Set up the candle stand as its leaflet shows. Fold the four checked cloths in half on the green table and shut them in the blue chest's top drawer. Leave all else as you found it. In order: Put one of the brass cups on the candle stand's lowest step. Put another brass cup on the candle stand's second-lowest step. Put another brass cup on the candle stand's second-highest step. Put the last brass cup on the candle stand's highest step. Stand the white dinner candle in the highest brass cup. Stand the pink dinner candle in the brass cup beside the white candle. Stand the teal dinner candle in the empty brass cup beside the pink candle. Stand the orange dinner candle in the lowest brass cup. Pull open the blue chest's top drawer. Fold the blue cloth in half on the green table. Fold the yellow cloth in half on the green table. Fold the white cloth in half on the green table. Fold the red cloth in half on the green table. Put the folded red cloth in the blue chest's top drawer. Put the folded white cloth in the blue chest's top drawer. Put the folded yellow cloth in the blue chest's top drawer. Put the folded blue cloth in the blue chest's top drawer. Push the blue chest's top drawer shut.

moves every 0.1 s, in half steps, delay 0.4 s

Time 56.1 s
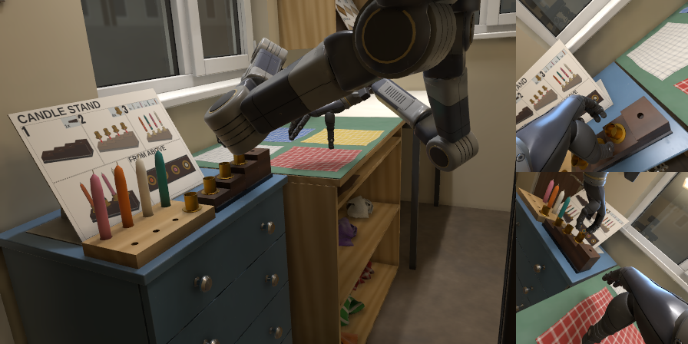C517 R534572554469595500405469502096t515488623i521606624m504606625r487607622l472604602e615572506 L482559519499600501588501452046t515483624i524422626m506423625r490459563l478460558e490532432

L472500433498500499500r500501501
L472500433r500501501
L471502433
L471502433
L471506433498500499500e496514439
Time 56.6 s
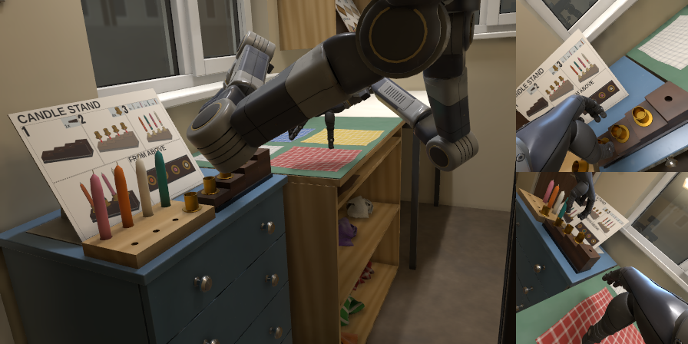C517 R534571554469595501405469501096t515488623i521606624m504606625r487607622l472604602e615572506 L475557503499600501588501452046t515483624i524422626m506423625r490459565l479461559e484536418

L472512435e501514439
L470522439e509522439
L471530441e515526441
L474536445
L479544454
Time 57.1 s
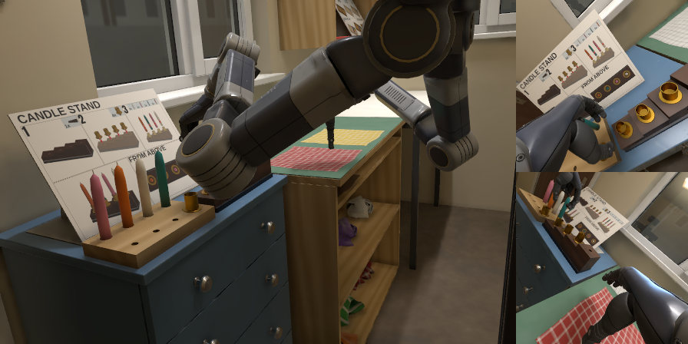C517 R534572554469595501405469502096t515488623i521606624m504606625r487607622l472604602e615572506 L467558485500600500588500452046t515483624i524422626m506423625r490460566l478461560e482540402

L485550465
L491542481
L498528495
L501514498
hold
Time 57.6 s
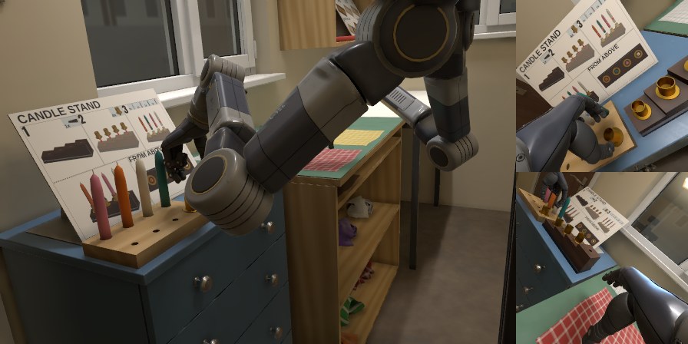C517 R534571554469595501405469501096t515488623i521606624m504606625r487607622l472604602e615572506 L459568469500600500588500452046t515483624i524422626m506423625r490460566l478461560e487548386

hold
hold
L503502499
L501508498
L501514498
L501518498
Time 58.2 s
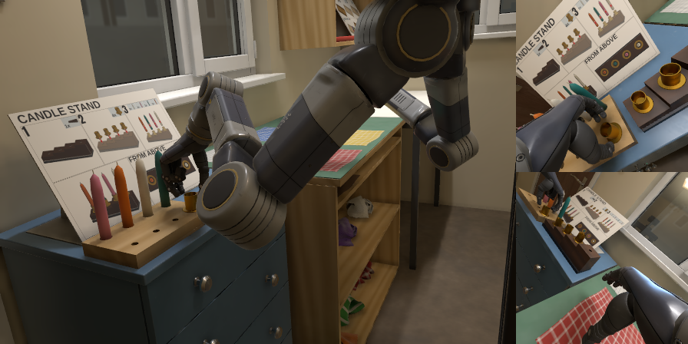C517 R534571554469595501405469501096t515488623i521606624m504606625r487607622l472604602e615572506 L458574468500600500588500452046t515483624i524422626m506423625r490460566l478461560e491552382

L501516498e502502495
L501510498
L501504498
hold
hold
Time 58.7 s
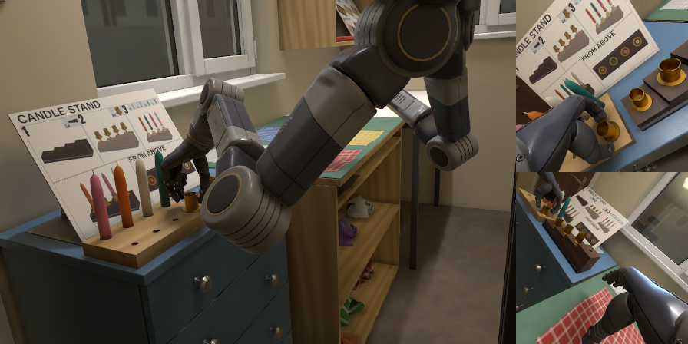C517 R534571554469595501405469501096t515488623i521606624m504606625r487607622l472604602e615572506 L458577468500600500588500452046t515483624i524422626m506423625r490460566l478461560e492553382

Lt500496501i500505500m500504500
Lm500505500
Lt500495500i500506500m500505500
Lt500495500i500506500m500505500
Lt500495500i500506500m500505500
Lt500495500i500506500m500505500
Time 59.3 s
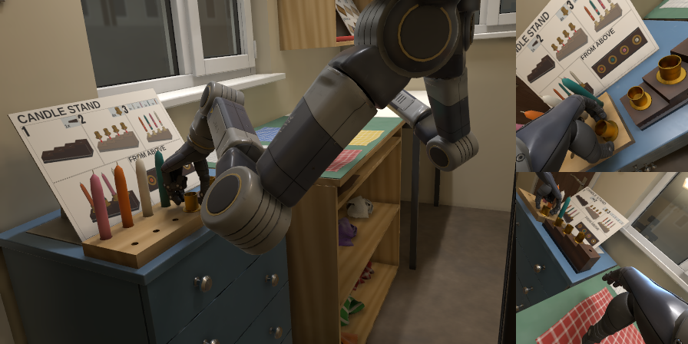C517 R534571554469595501405469501096t515488623i521606624m504606625r487607622l472604602e615572506 L458579468500600500588500452041t515481625i524425626m506425625r490460566l478461560e492553381

Lt500495500i500506500m500505500
L501500498t500495500i500501500m500505500
Lt500500499m500505500
Lt500494499i499505499m500502499
Lt501486496i499510497m500505497r500499498l501499498
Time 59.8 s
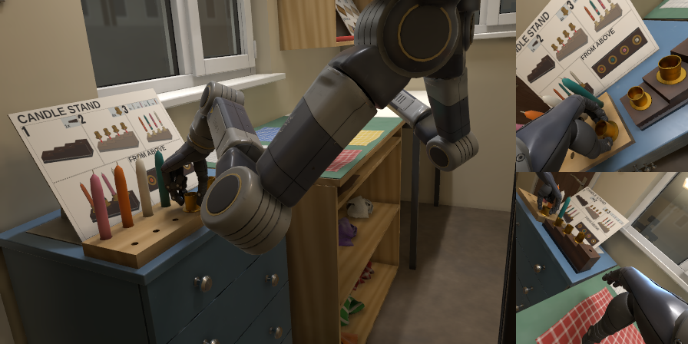C517 R534571554469595501405469501096t515488623i521606624m504606625r487607622l472604602e615572506 L458578468500600500588500452026t515474625i524433626m506433625r490460566l478461560e492553381

Lt501483495i499511497m500506496r500500497
Li499510497m500506497r500500497l501500497
Lr500500497l500500498
Lt502484496r500500497l500500498
Lr500500497l500500498
hold
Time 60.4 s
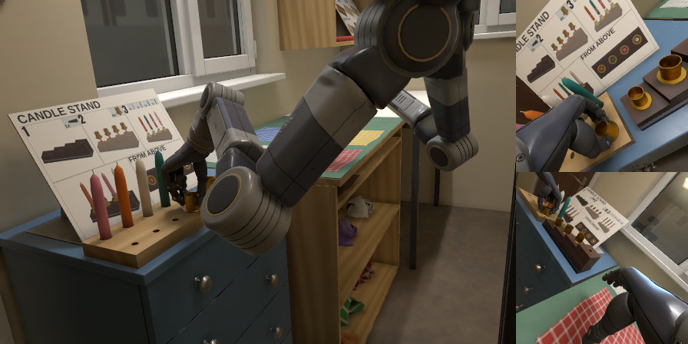C517 R534572554469595501405469501096t515488623i521606624m504606625r487607622l472604602e615572506 L458579468500600499588500452022t514472624i524435626m506436624r490460564l479460558e492553381

Lt503484496r500499497l500499498
L501494498
L501492498m500505499r500499498l500499498
L503488499
L503484499i498511497r499499499l500499498
L501482498
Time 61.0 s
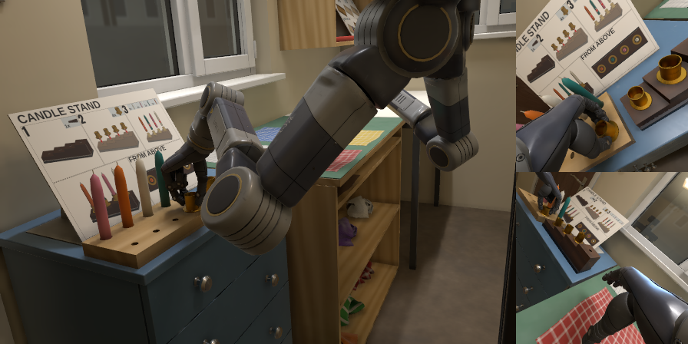C517 R534571554469595501405469501096t515488623i521606624m504606625r487607622l472604602e615572506 L458579468500600500588500452021t514472624i525435626m506436624r490460559l479460554e492553381

L501482498t503483495m500506498r500499499
L503484499t503481494i497513496m500507497r500499499
L501486498t503479494i497514496m500508497
L501484498t503478493
L502474501
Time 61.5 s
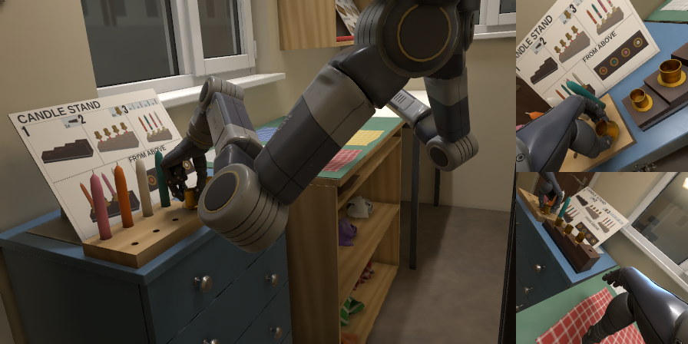C517 R534571554469595501405469501096t515488623i521606624m504606625r487607622l472604602e615572506 L458576468500600499588500452021t515472624i525435626m506436625r490458557l478458551e491552382

L502454501
L505438504e471466516
L513440519
L523450538
L528464550
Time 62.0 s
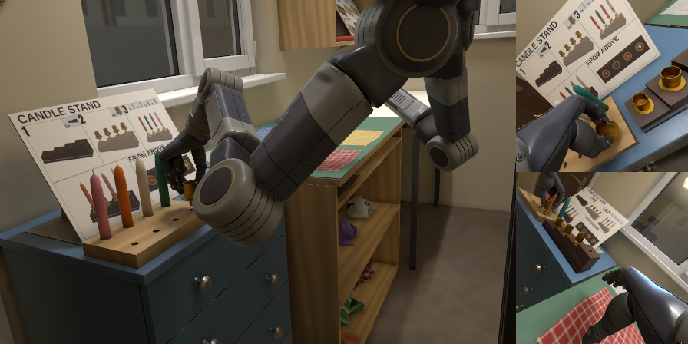C517 R534571554469595501405469501096t515488623i521606624m504606625r487607622l472604602e615572506 L458571468500600500588500452021t515472624i524435626m506437625r490457556l478458551e490551383

L532474558
L533484560
L532490562e494478559
L532492562e498478558
L532494562e502480560
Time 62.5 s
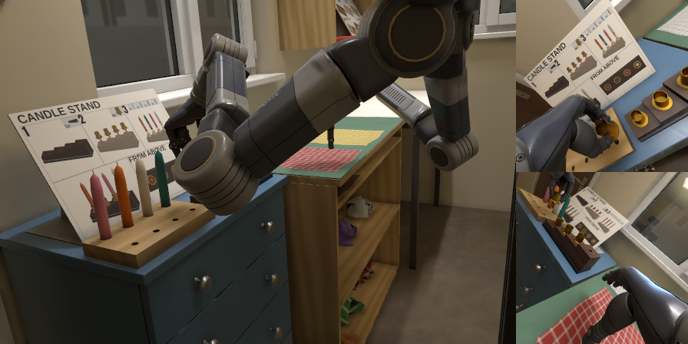C517 R534571554469595501405469501096t515488623i521606624m504606625r487607622l472604602e615572506 L461558474500600500588500452021t515472624i524435626m506437625r490457556l478458551e483542393

L532496562
L530494561
L530494561
L532494562
L532494562
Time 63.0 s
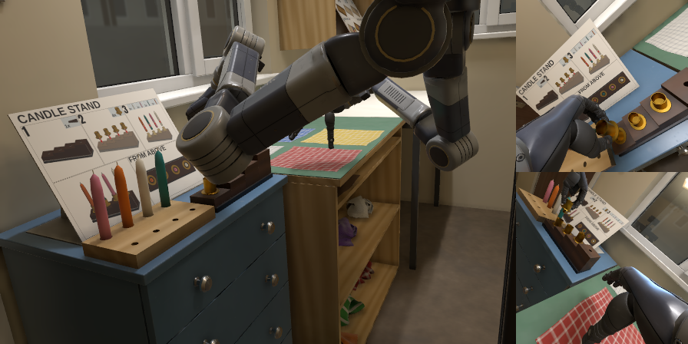C517 R534572554469595501405469502096t515488623i521606624m504606625r487607622l472604602e615572506 L471555493500600499588500452021t515472624i524435626m506437625r490457556l478458551e482536410

L529494563e520474555
L530496561t502479493i498515495e522472553
L532494562
L533496560
L533500558
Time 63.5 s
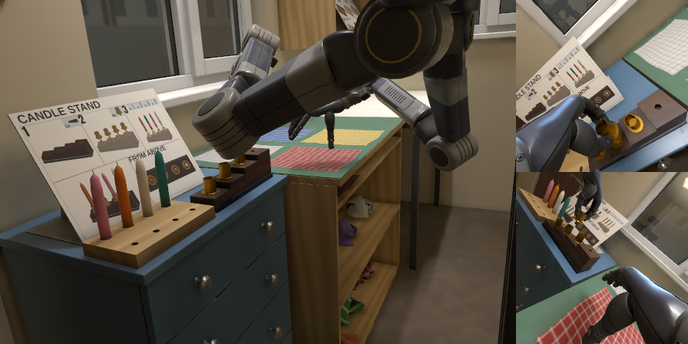C517 R534572554469595501405469502096t515488623i521606624m504606625r487607622l472604602e615572506 L479554511500600499588500452021t515472624i524435626m506437625r490457556l478458551e486531427

L531512553
L526524544
L514526523
L505520504
L502510496
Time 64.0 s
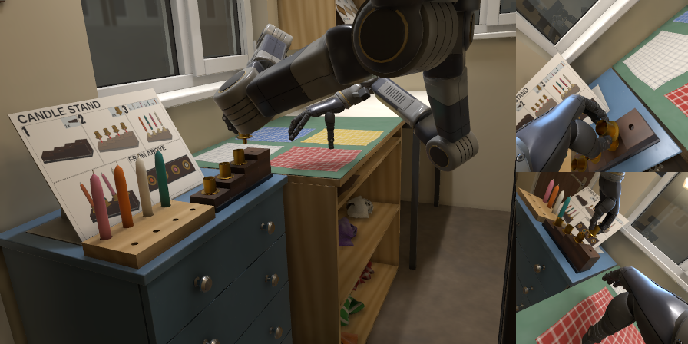C517 R534572554469595501405469502096t515488623i521606624m504606625r487607622l472604602e615572506 L488554529500600499588500452021t515472624i525435626m506437625r490457556l478458551e495525442

L500502496
hold
hold
hold
hold
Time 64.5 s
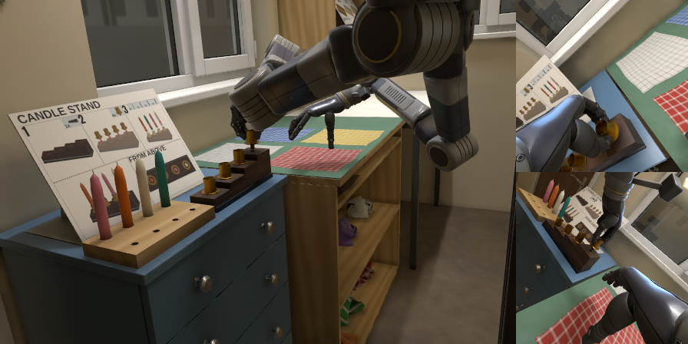C517 R534572554469595501405469502096t515488623i521606624m504606625r487607622l472604602e615572506 L491560536500600499588500452021t515472624i525435626m506437625r490457556l478458551e500526447

hold
L500496496
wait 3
L502500496
L501502498
L501504498
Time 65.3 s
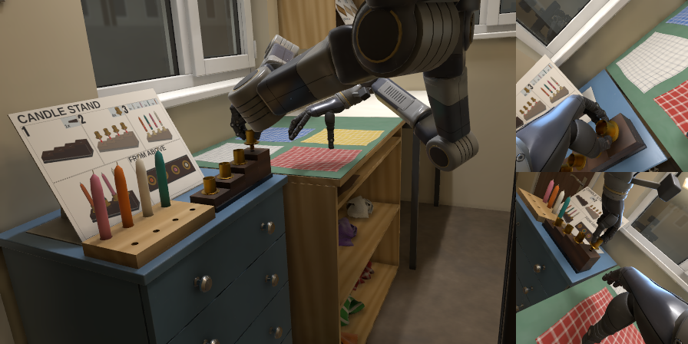C517 R534572554469595501405469502096t515488623i521606624m504606625r487607622l472604602e615572506 L491560535500600499588500452021t515472624i525435626m506437625r490457556l478458551e500526446

L501506498
L502508496
L502510496
L499508497
L499508497
L502508496
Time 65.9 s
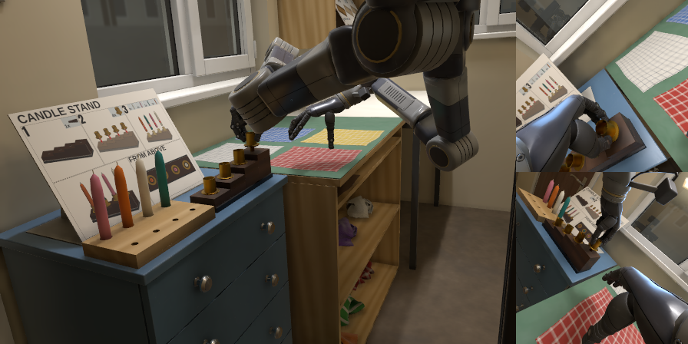C517 R534572554469595501405469502096t515488623i521606624m504606625r487607622l472604602e615572506 L491562535500600499588500452021t515472624i525435626m506437625r490457556l478458551e500526446

L502510496e498500499
L501508498e498498499
L501506498t504479493i497515495m500507497
L501508498
L502510496
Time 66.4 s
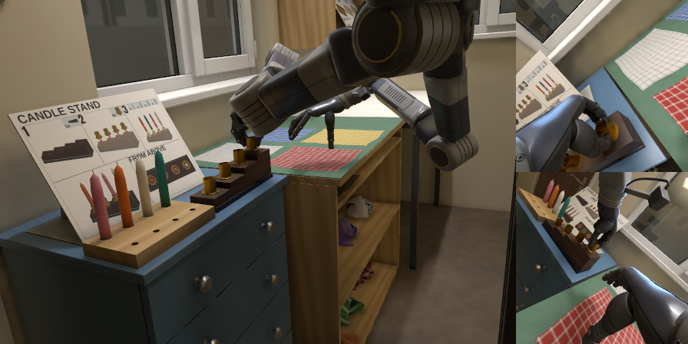C517 R534572554469595501405469502096t515488623i521606624m504606625r487607622l472604602e615572506 L491565535500600499588500452021t515472624i525435626m506437625r490457556l478458551e500528446

L502510496
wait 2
L502508496t502489497i498507498m500503499
L502504496t500499500i500500501m500500501
L502502496t500501500i500499500m500499500
L501500498t500503500i500498500m500497500
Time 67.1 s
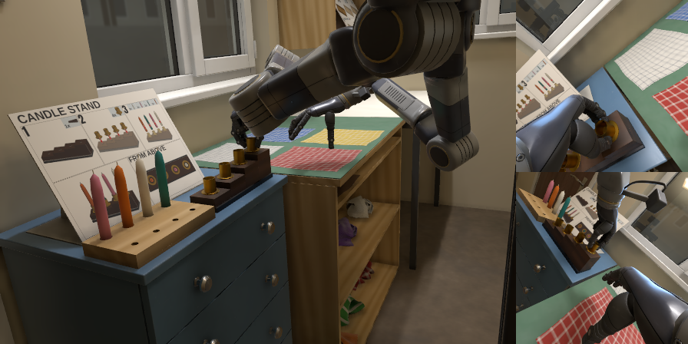C517 R534571554469595501405469501096t515488623i521606624m504606625r487607622l472604602e615572506 L491565535499600500588501452021t515472624i524436626m506437624r490457556l478458551e500528445

Lt500503499i500497499m500496499
L503496497t501507500i500492499m500492500r500501502l500501501
Li500492499m500491500r500503503l501503503
L501496498i499494500m500493501r500502506l501502505
L499488497r500501504
L502474496l500500502
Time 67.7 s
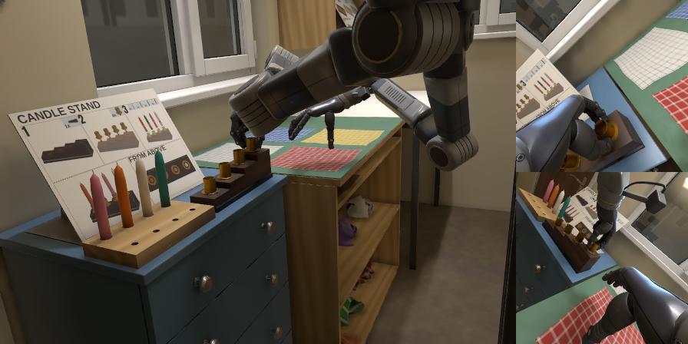C517 R534572554469595501405469501096t515488623i521606624m504606625r487607622l472604602e615572506 L491566535500600499588500452027t514476624i524433626m506434624r490457556l478458551e500528446

L500450496r500500502l500500502
L495434491500502500500r500500502
L481442470500508500500r500500502
L465462450500514500500r500500502l500500502e454498456
L457476440500516500500r500500502
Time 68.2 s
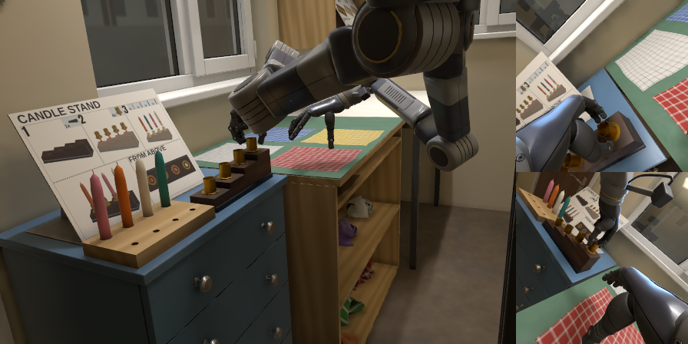C517 R534572554469595501405469502096t515488623i521606624m504606625r487607622l472604602e615572506 L491562535500600500588500452042t515482624i524424625m506425625r490460562l478461556e500527446

L456482437500518500500i500501500r500500502
L456484437500518500500l501500501
L456486437498516499500
L454486436498516499500e467508435
L454486436500518500500e470506434
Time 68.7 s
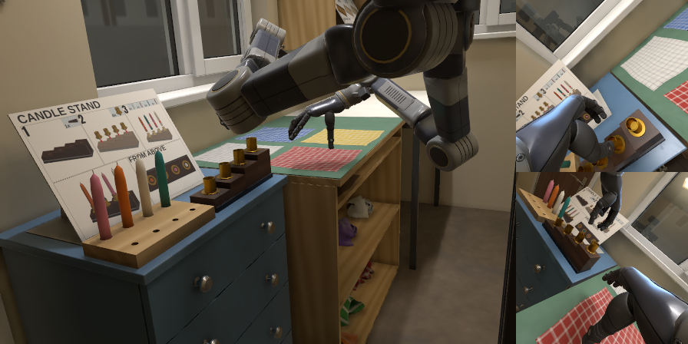C517 R534572554469595501405469501096t515488623i521606624m504606625r487607622l472604602e615572506 L483550525499600500582500443042t515482624i524424625m506425625r490460565l478461559e491525438

L456484437500518500500
L456484437501516498500
L456486437501516498500
L456486437500516500500
L453488438500514500500
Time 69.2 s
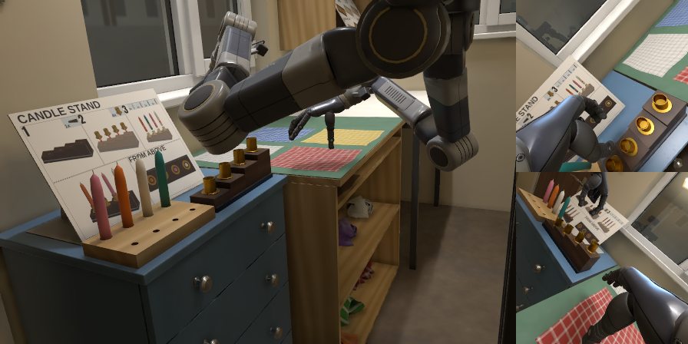C517 R534572554469595500405469502096t515488623i521606624m504606625r487607622l472604602e615572506 L471547509499600500572500431042t515482624i524425625m506425625r490460566l479461560e481528420

L453490438500512500500e492500448
L450494439e494498449
L450496439
L450500439
L450500441
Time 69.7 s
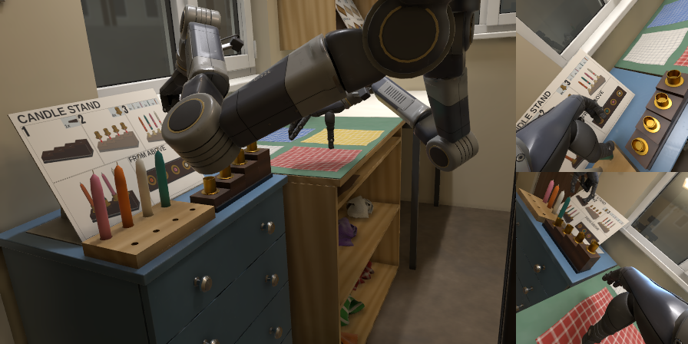C517 R534571554469595501405469501096t515488623i521606624m504606625r487607622l472604602e615572506 L459543492500600500561500421042t515482624i524425625m506425625r490460566l479461560e478531404

L450498441
L451500442
L459518449
L468534460e510516472
L484534478e508514482
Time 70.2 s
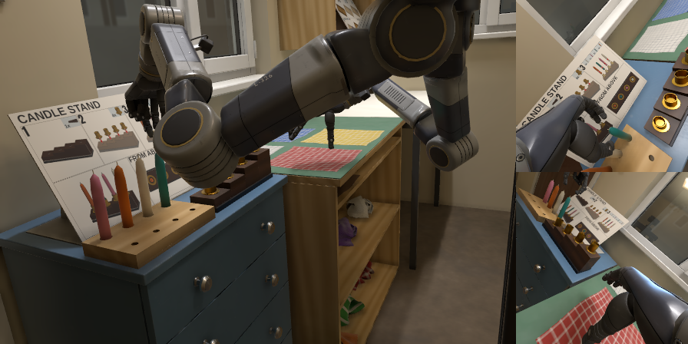C517 R534571554469595501405469501096t515488623i521606624m504606625r487607622l472604602e615572506 L443542474500600500559500419042t515482624i524425625m506425625r490460566l479461560e478533391

L497526492
L503514499
hold
hold
hold
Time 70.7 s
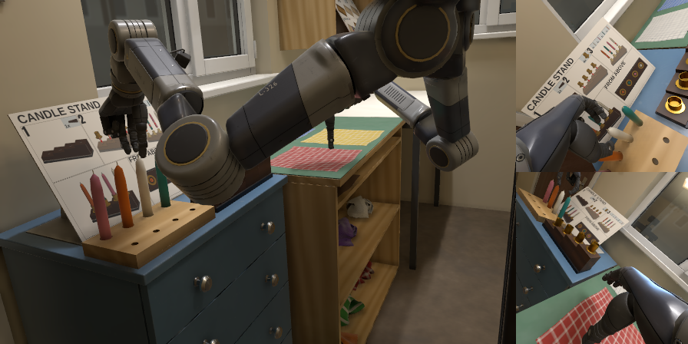C517 R534571554469595501405469502096t515488623i521606624m504606625r487607622l472604602e615572506 L434549464500600500559500419042t515482624i524425625m506425625r490460566l479461560e480536383

hold
hold
L502498501
hold
hold
L501500498
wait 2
L501504498
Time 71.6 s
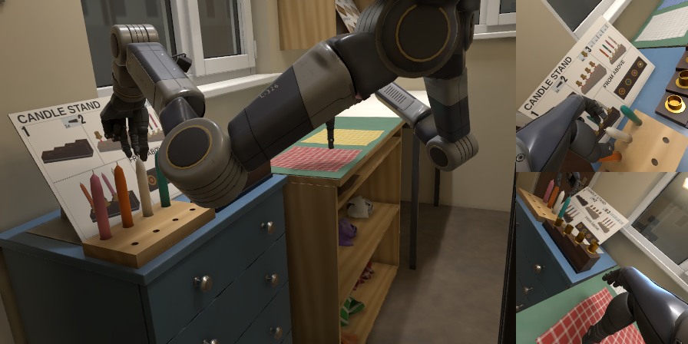C517 R534571554469595501405469501096t515488623i521606624m504606625r487607622l472604602e615572506 L434550464500600500559500419042t515482624i524425625m506425625r490460566l479461560e480537383

L500512500
L500522500
L501528498
L501532498
L503532499
L500524500
L501514498
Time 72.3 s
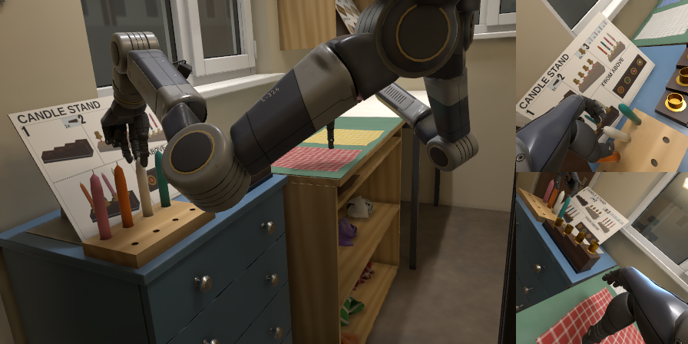C517 R534571554469595501405469501096t515488623i521606624m504606625r487607622l472604602e615572506 L434554465500600500559500419042t515482624i524425625m506425625r490460566l479461560e481539383

hold
L503500499
hold
hold
Lt500495500i500505500m500505500
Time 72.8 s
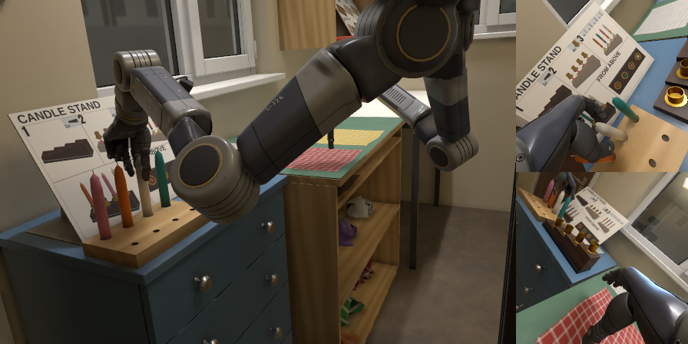C517 R534571554469595501405469501096t515488623i521606624m504606625r487607622l472604602e615572506 L434560464500600500559500419042t515482624i524425625m506425625r490460566l479461560e484543382

hold
Lt500495500i500505500m500505500
Lt500496500i500505500m500505500
Lt500496500i500505500m500505500
Lt500496500i500505500m500505500
Lt499496500i500505500m500505500
Lt499496500i500505500m501505500
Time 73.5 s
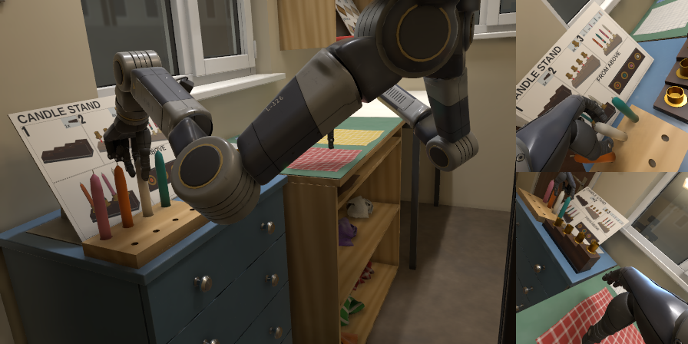C517 R534571554469595501405469501096t515488623i521606624m504606625r487607622l472604602e615572506 L434561464500600500559500419031t515477624i524431625m506430625r490460566l479461560e484543382

Lt500495500i500505500m501505500
Lt500495500i500505500m500505500
Lt500501500i500500499m500505500
Lt501495499i499503499m500502499
Lt501487496i499506498m500503497r500500498l500500498
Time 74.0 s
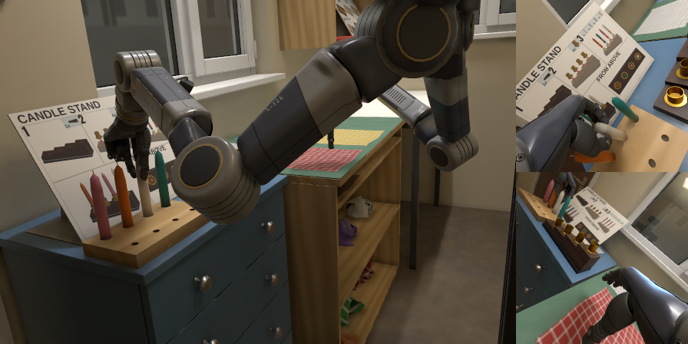C517 R534571554469595501405469501096t515488623i521606624m504606625r487607622l472604602e615572506 L434560464500600500559500419017t515471625i524438626m506439625r490460566l479461560e484543382

Lt502481495i499508498m499505497r500500497l500500497
Lt501486496i499507498m499505498r500500497l501500497
Lr500500497l501499497
Li498508497m500505498r500500497
Lr500500497l500500498
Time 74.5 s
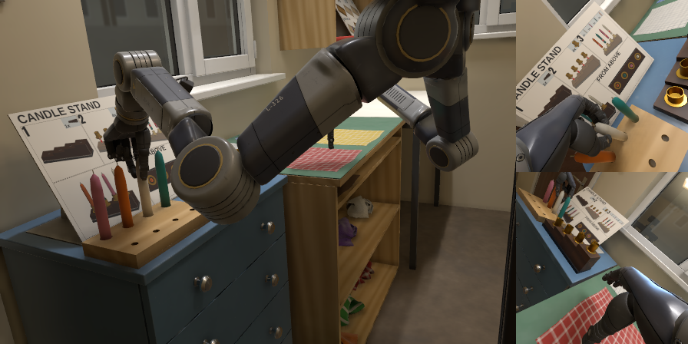C517 R534571554469595501405469501096t515488623i521606624m504606625r487607622l472604602e615572506 L434560464500600500559500419014t515469624i524440625m507441625r490460565l479461558e484543382

Lt502487496i498509497r500500497l500500498
L501496498t502486496l500500498
L501492498r500499497l500499498
L502486501
L502482501
L503478499r499499499l500499499
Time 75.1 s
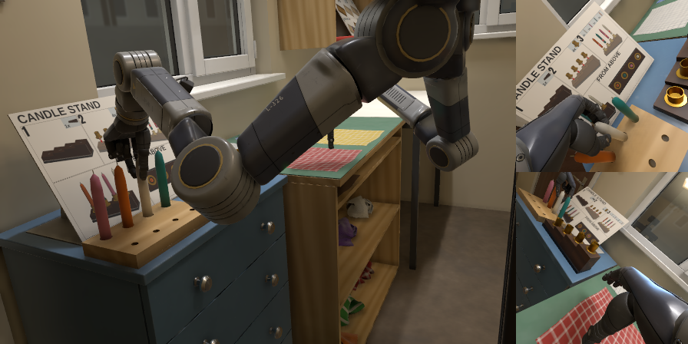C517 R534571554469595501405469501096t515488623i521606624m504606625r487607622l472604602e615572506 L434560464500600500559500419013t515469624i524439625m506442625r490460560l479460554e484543382

L501476498
L501480498
L501486498r500498499
L503486499
L503482499
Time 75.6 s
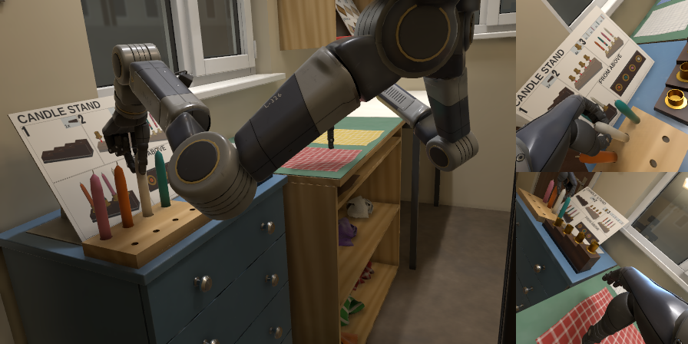C517 R534571554469595501405469501096t515488623i521606624m504606625r487607622l472604602e615572506 L434557465500600500559500419013t515468624i524439626m506442625r490459557l479459552e483541383

L508474497e491482496
L521466492
L536462487
L552466486
L559470495
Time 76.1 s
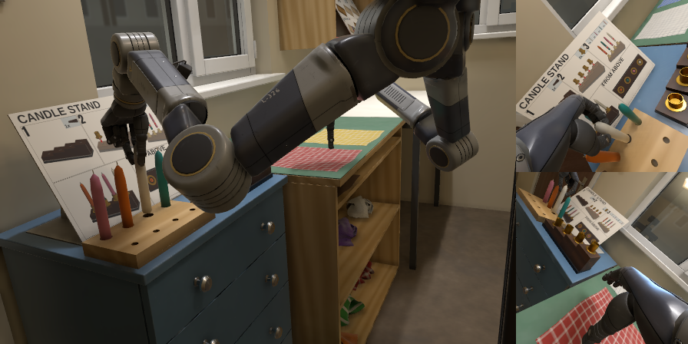C517 R534571554469595501405469501096t515488623i521606624m504606625r487607622l472604602e615572506 L434552465500600500559500419013t515468624i524439626m506442625r490457556l478458551e481539383

L556472511t502485495i498510497m500506497
L551472529t502483494
L542472543
L537474549i498511496
L537476551t502484495m500507497e485472544
